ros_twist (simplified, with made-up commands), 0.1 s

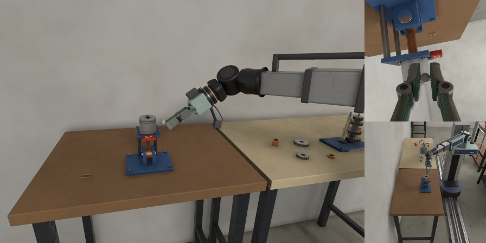R 624 -504 157, 81 -4 -58, 14 98 12, 13. Camera 741 123 399, -22 -91 -35, -97 23 3

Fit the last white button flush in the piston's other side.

twist: {linear: {x: 0.022, y: -0.057, z: -0.040}, angular: {x: -0.24, y: -0.20, z: 0.27}}
gripper: {position: 0.009}
